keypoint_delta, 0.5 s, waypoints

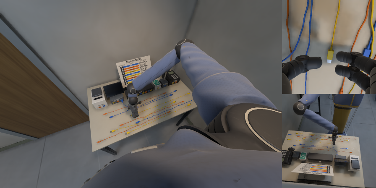R -84 882 440, -8 100 5, 47 8 -88, 26, tips 0 -25 158, 15 23 160, -15 24 160. Base. Camera 938, 0 79 61, 100 0 0

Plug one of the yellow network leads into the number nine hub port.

R500558502501500496498499504t500500500i500500500m500500500 B500500500
